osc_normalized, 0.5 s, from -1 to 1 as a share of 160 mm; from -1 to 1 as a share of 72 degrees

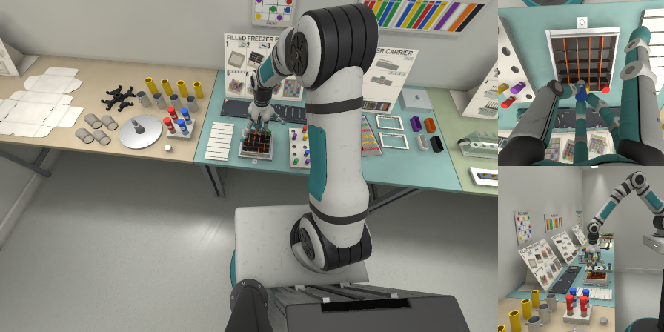R 570 109 122, 0 0 -100, 91 41 0, 16, tips 0 -16 147, 102 -33 139, 10 13 146, -10 13 147, -102 -33 138. Base. Camera 6 185 855, 45 -2 -89, -5 -100 0

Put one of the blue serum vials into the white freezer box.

[0.043, 0.170, -0.107, -0.002, -0.003, 0.070, 0.98, 0.000, 0.000, 0.000, 0.000, 0.000, 0.000, 0.000, 0.000, 0.000, 0.000, 0.000, 0.000, 0.000, 0.000, 0.000, 0.000, 0.000, 0.000]
